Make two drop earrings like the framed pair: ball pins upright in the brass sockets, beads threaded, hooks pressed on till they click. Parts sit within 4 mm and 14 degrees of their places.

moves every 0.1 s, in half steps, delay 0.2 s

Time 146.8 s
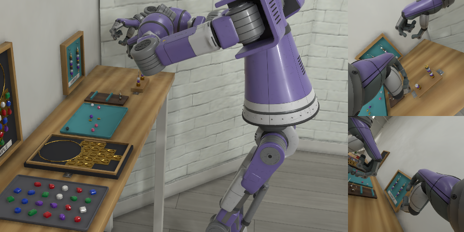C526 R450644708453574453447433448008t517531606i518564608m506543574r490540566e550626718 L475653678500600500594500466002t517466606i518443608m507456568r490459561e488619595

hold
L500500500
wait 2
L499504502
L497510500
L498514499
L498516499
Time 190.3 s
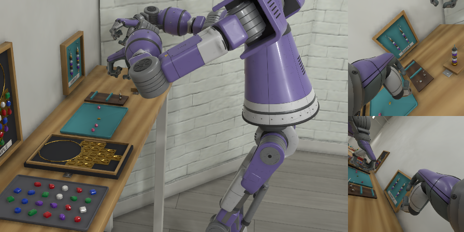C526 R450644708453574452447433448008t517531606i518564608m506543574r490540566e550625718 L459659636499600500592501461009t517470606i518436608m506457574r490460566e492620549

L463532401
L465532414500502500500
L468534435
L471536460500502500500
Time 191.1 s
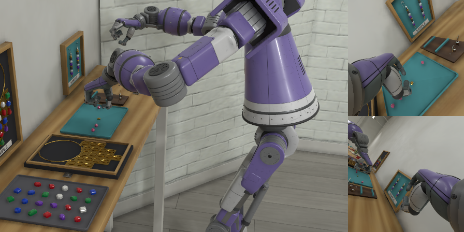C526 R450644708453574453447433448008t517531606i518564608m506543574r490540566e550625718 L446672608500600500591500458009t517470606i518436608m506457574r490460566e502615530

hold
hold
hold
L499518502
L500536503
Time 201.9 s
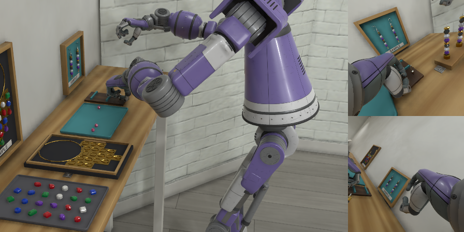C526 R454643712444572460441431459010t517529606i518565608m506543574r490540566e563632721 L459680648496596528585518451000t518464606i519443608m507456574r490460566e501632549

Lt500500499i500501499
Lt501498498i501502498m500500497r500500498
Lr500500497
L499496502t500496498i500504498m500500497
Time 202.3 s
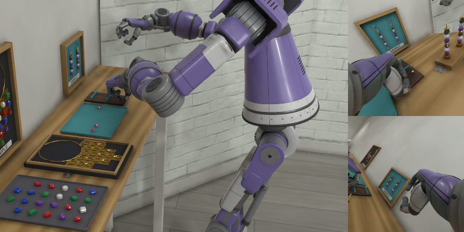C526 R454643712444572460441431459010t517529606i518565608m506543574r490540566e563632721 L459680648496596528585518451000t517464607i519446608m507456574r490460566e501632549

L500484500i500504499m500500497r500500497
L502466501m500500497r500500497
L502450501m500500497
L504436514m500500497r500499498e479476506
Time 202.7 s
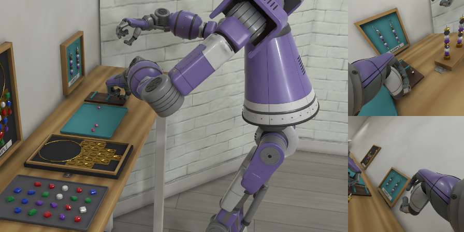C526 R454644712444572460441431459010t517529606i518565608m506543574r490540566e563632721 L459678648496596528585518451000t518464606i519446608m507456571r490460563e500632549

L512430533e474478525
L519426555e470486548
L525430570e471494567
L528434576e473494576
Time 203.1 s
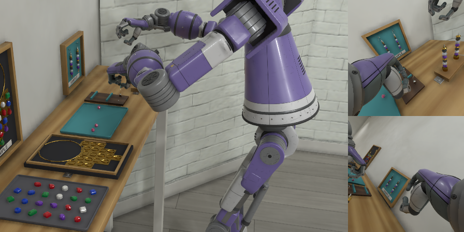C526 R454643712444572460441431459010t517529606i518565608m506543574r490540566e563632721 L460666651496596528586518451000t517464606i519446609m507456567r490459560e497628551

L528436576
L530446582
L532466589
L534482593
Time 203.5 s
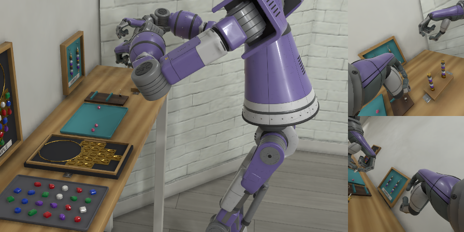C526 R454643712444572460441431459010t517529606i518565608m506543574r490540566e563632721 L466652667496596528586518451000t517464606i519446609m507456567r490459560e491626566

L536494595e504496595
L532504584
L524510565
L515518538
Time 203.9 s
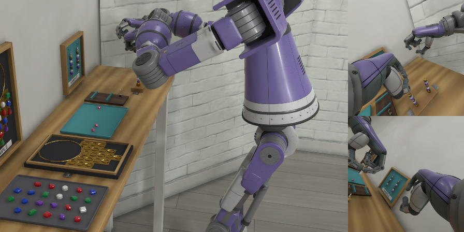C526 R454644712444572460441431459010t517529606i518565608m506543574r490540566e563632721 L473647686497596528586517451000t517464606i519447609m507456567r490459560e490625587

L507526516
L502526504
hold
hold
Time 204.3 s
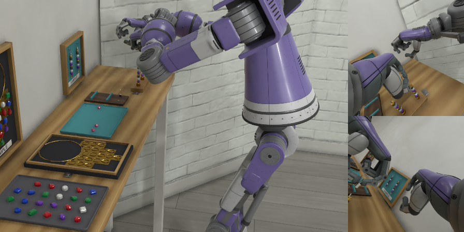C526 R454643712444572460441431459010t517529606i518565608m506543574r490540566e563632721 L477650695496596528586517451000t517464606i519447609m507456567r490459560e493627596

hold
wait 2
L501504498
L501508498
L501510498
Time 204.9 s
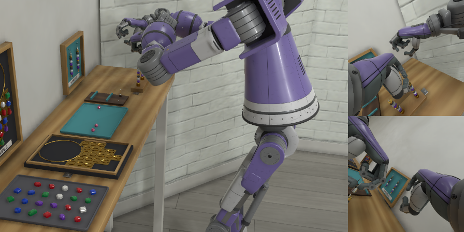C526 R454643712444572460441431459010t517529606i518565608m506543574r490540566e563632721 L477652696496596528585518451000t517464606i519447609m507456567r490459560e494627596

L498510499
L498510499
L500510500
hold
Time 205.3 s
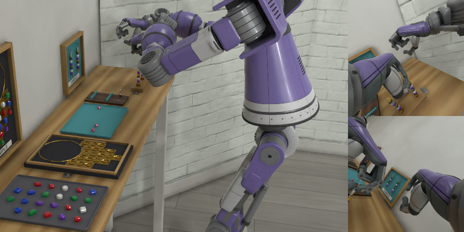C526 R454643712444572460441431459010t517529606i518565608m506543574r490540566e563632721 L477654695496596528585518451000t517464606i519447609m507456567r490459560e494628595

Lt501497499i501504497r500499499
hold
hold
hold
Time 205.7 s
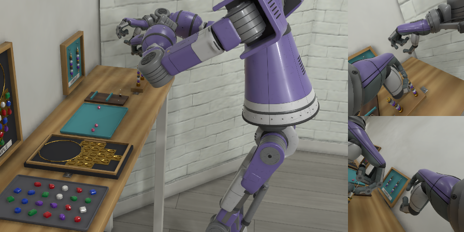C526 R454643712444572460441431459010t517529606i518565608m506543574r490540566e563632721 L477655695496596528585518451000t517464606i519447608m507456567r490458559e494629595

L500506500t501493498i501507496
L500510500t501489495i502511493
L500514500t502486493i503514491m500499498r500500499
L498516499i503514490r500500498
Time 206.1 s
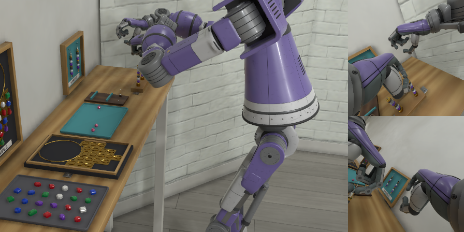C526 R454643712444572460441431459010t517529606i518565608m506543574r490540566e563632721 L477655695496596528585518451000t518464606i519447608m507456567r490458559e494629595

Lm500499497r500499498
hold
hold
hold
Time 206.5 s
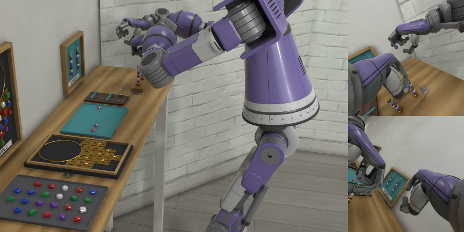C526 R454644712444572460441431459010t517529606i518565608m506543574r490540566e563632721 L477655695496596529585518451000t518464606i519446608m507455563r490457557e495629595

L500508500t501488495i502513492r500500499
L500502500t501490496i502511493m500500499
L500496500t501492497i502509494
L500492500t501493498i501508495
L500490500t501495498i501507496
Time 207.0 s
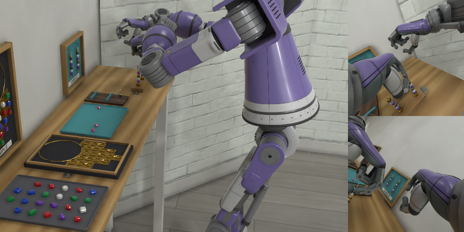C526 R454644712444572460441431459010t517529606i518565608m506543574r490540566e563632721 L477655695497596528586517451000t518464606i519446608m507455563r490457556e495629595

Lt500496498i501506496e494492498
hold
Lt500497498i501505496m500500501
Lt501497499r500500501
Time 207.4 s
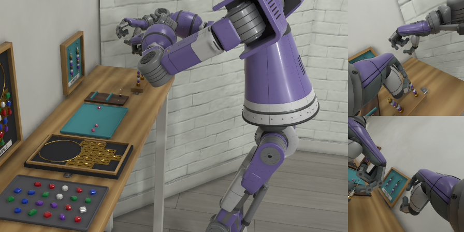C526 R454643712444572460441431459010t517529606i518565608m506543574r490540566e563632721 L477654695496596528585518451000t518464607i519447608m507455562r490457556e494628595

Li501505497m500500502
hold
Lr500501501
L500502500i501504497
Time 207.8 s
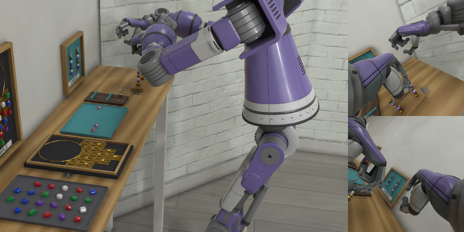C526 R454643712444572460441431459010t517529606i518565608m506543574r490540566e563632721 L477654695496596528585518451000t518464607i519447608m507455564r490457556e494628595

L500506500
L500510500m500501501r500500501
L500510500
hold
Lt500497499
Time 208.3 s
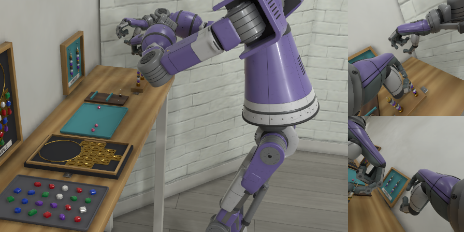C526 R454643712444572460441431459010t517529606i518565608m506543574r490540566e563632721 L477655695496596528586517451000t518464607i519447608m507455564r490458557e494628595

Lt500496499i501505497
hold
Lr500500499
Lm500499499
hold
Lt500497499i501504498
Lt500499500i500501500m500501501
Lt500501500i500499500
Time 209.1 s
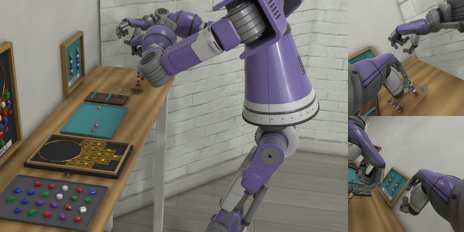C526 R454643712444572460441431459010t517529606i518565608m506543574r490540566e563632721 L477655695496596528586518451000t518464606i519447608m507455564r490458557e494629595

Lt500502500
Lt500503500i500497500
L500500500t500503500
Lt500506500i499492500m500500501r500500502
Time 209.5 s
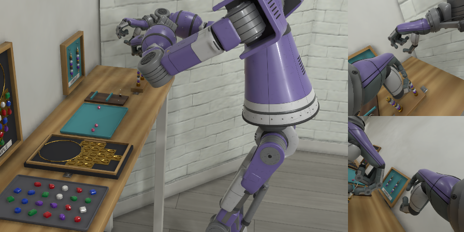C526 R454644712444572460441431459010t517529606i518565608m506543574r490540566e563632721 L477656695496596528586517451000t518466606i519445608m507456565r490458557e494629595

Lt499507500i498490500m500500505r500501505
Lt499504500m499500506r500501505
Lm499500506r500501505
L500496500m500500504r500501504
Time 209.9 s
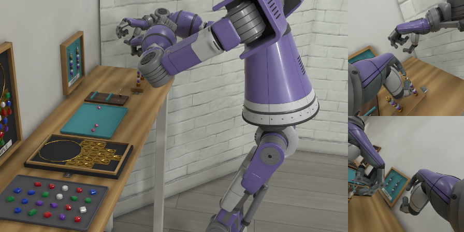C526 R454643712444572460441431459010t517529606i518565608m506543574r490540566e563632721 L477656695496596528586517451011t518472606i518437608m507457568r490458560e494629595

L500482500m500500502r500501503
L500466500m500500502
L500456500r500500501
L498452499
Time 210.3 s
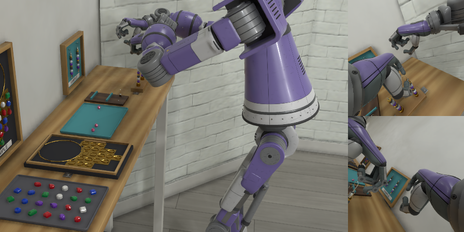C526 R454643712444572460441431459010t517529606i518565608m506543574r490540566e563632721 L477653695496596528585518451012t517472606i517434608m506457573r490460565e494628595

L496452492500496500500
L492462478499490502500
L481490451496480502500e489494475
L472518427494472501500e495506456
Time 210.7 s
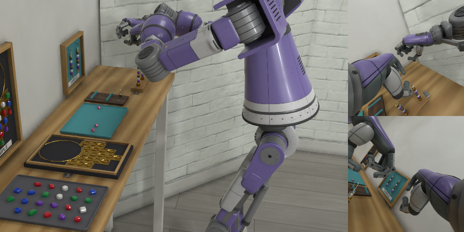C526 R454643712444572460441431459010t517529606i518565608m506543574r490540566e563632721 L476643694496596528586518453012t517472606i517434608m506457574r490460566e492625596

L467536415494468501500e501518449
L466540412494464501500e504522449
L466542412493464502500e505522450
L467540415493464502500e508518452
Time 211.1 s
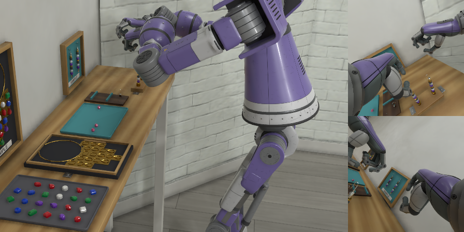C526 R454643712444572460441431459010t517529606i518565608m506543574r490540566e563632721 L470647678490597523594517471012t517472606i517434608m506457574r490460566e491626589

L468544416493466502500e512518455
L472550427494470501500e513518459
L479556454497482500500e512518471
L482554477499492502500
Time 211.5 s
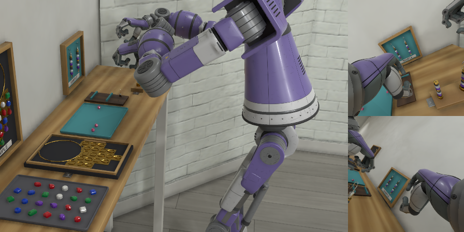C526 R454644712444572460441431459010t517529606i518565608m506543574r490540566e563632721 L462657659483597515598518497012t517472606i517434608m506457574r490460566e493631576

L484550492
L481538495
L488522495
hold
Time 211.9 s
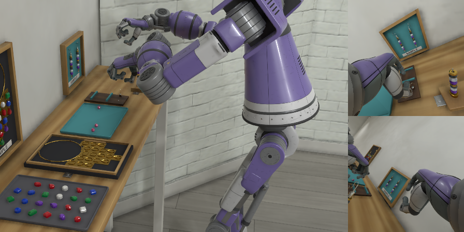C526 R454643712444572460441431459010t517529606i518565608m506543574r490540566e563632721 L459667655482597514598518500012t517472606i517434608m506457574r490460566e495633573

L500500500
hold
hold
L502522501t500499500i500501499
L502540501t501497499i501504498m500500499r500500499
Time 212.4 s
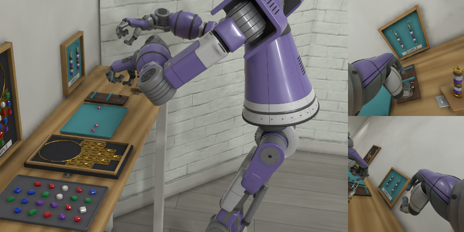C526 R454643712444572460441431459010t517529606i518565608m506543574r490540566e563632721 L458669655482597514598518500012t517472606i517434608m506457574r490460566e496634573

L502550501t500498500i500503500m500499500r500500501
L499540502t500499500i500501500r499500500
L500532500t500497499i500502499m500500498r500500498e506504499
L500520500t500501500i500501500m500500501r500501500
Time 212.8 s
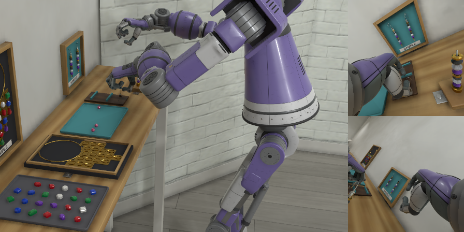C526 R454643712444572460441431459010t517529606i518565608m506543574r490540566e563632721 L458677655482597514598518500009t518470606i518437608m506456574r490460566e498637573

L500508500t500499499i500503499m500500499r500500499
Lt500500501i500500501m500500502r500500501
Lm500500501
Lt500500501i500499501r500500501
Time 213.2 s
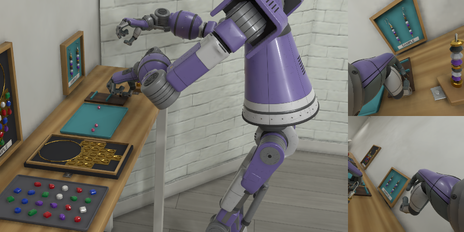C526 R454644712444572460441431459010t517529606i518565608m506543574r490540566e563632721 L458680655482597514598518500007t517469606i518438608m506457574r490460565e498637573

Lt500498500i500503500
Lt500495500i500505500
hold
Li501505500
Li501505500
Lt500499500i501505500
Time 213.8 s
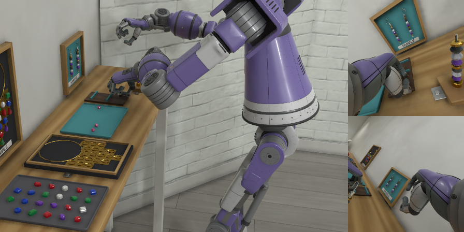C526 R454643712444572460441431459010t517529606i518565608m506543574r490540566e563632721 L458680655482597514598518500000t518464607i518442608m506457574r490460566e498637573

Lt500498500i500505500
Lt500501499i500501499
Lt500498498i500503498m500500498r500500498
Lm500500497r500500497
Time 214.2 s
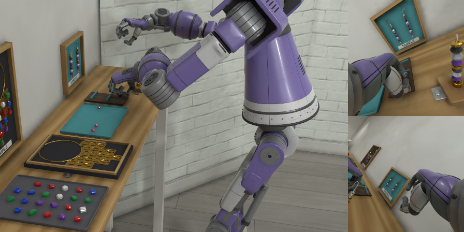C526 R454643712444572460441431459010t517529606i518565608m506543574r490540566e563632721 L458680655482597514598518500000t517464607i519446609m506457574r490460566e498637573

Lt501496498i501503498m500500497
L500490500m500500497r500500497
L500476500t501497499i501503499m500500497r500500497
L500456500i500503499m500500497r500499498
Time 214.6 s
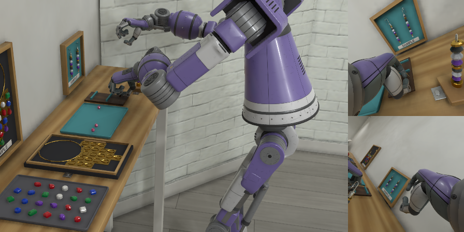C526 R454643712444572460441431459010t517529606i518565608m506543574r490540566e563632721 L458680655482597514598518500000t517465606i519446608m506456572r490460563e498637573

L502440504500502500500m500500497r500499498
L513428519498508499500e480476512
L523422535500516500500e476472522
L533422551500524500500e477472530
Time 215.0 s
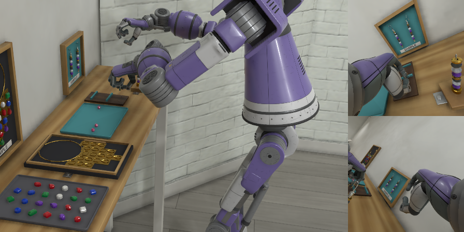C526 R454643712444572460441431459010t517529606i518565608m506543574r490540566e563632721 L458672655482597514598518500000t518465607i519446608m507456568r490459560e497635573

L538426558500526500500e480474540
L543430561500526500500e484474547
L544440563498526499500e489476551
L538468558498522499500e497486544
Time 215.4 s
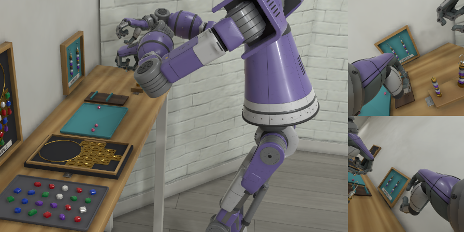C526 R454644712444572460441431459010t517529606i518565608m506543574r490540566e563632721 L465655665484597517597518485000t518465607i519446608m507456567r490459560e492629579

L528502544501514498500e506502531
L516522524e508510515
L506528508
L502522501500500500500
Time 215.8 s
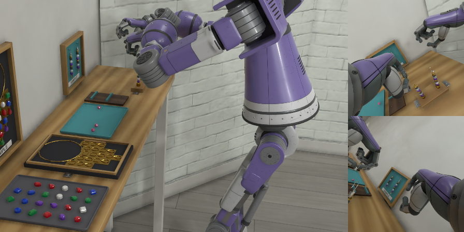C526 R454644712444572460441431459010t517529606i518565608m506543574r490540566e563632721 L473649678488597519594518470000t518465607i519446608m507456567r490459560e492627588

hold
hold
hold
hold
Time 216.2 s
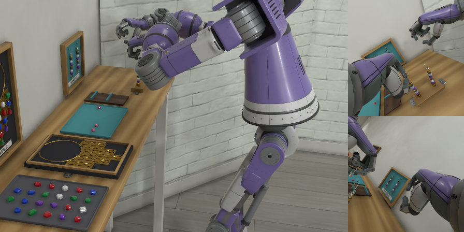C526 R454643712444572460441431459010t517529606i518565608m506543574r490540566e563632721 L474652678488597519594518470000t518465607i519446608m507456567r490459560e492628588

L500504500
L500508500
L500510500
L500510500
L500510500
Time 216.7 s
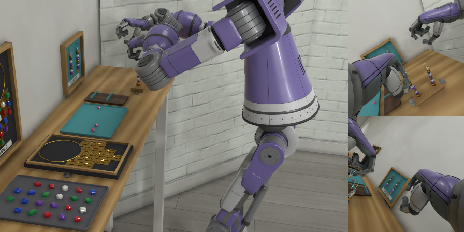C526 R454643712444572460441431459010t517529606i518565608m506543574r490540566e563632721 L474653678488597519594518470000t518465607i519446608m507456567r490459560e493628588

L500510500
hold
hold
hold
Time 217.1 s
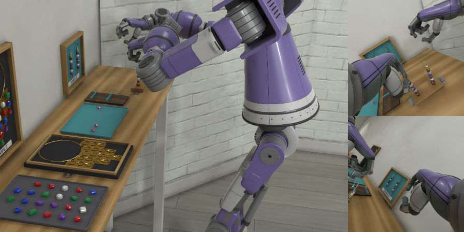C526 R454643712444572460441431459010t517529606i518565608m506543574r490540566e563632721 L474655678488597519594518470000t518465607i519446608m507456567r490459560e493629588

L500506500t500493496i501506496
L500508500t500489494i502510494
L500512500t501485491i503513491m500499498r500499498
L500514500t501485492
L501516498m500500497r500499498
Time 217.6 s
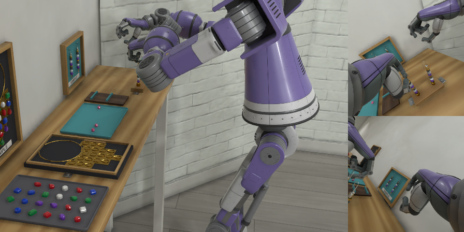C526 R454643712444572460441431459010t517529606i518565608m506543574r490540566e563632721 L474655678488597519594518470000t518464606i519446608m507456567r490459559e493630588

L501518498m500500498r500499498
L498518499
L498518499
hold
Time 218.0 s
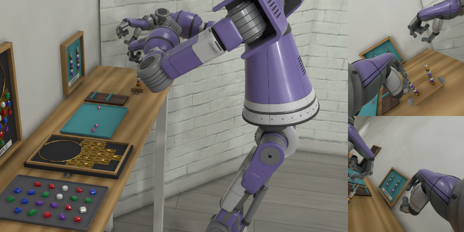C526 R454644712444572460441431459010t517529606i518565608m506543574r490540566e563632721 L474656678487597520594518470000t517464606i519446607m507456564r490457556e494630587

hold
L498512499t501489495i502512494m500499499
L498504499t501491496i502510495
L500498500t500492497i501509496
L500494500t500493497i500507497
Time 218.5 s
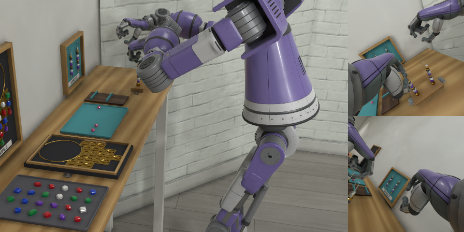C526 R454644712444572460441431459010t517529606i518565608m506543574r490540566e563632721 L474656678488597519594518470000t518464606i520446607m507455563r490457556e493630588

L500494500t500494497
Li501506497
Lt500496498i501505498
Lt500497499i500503499m500501501r500500501
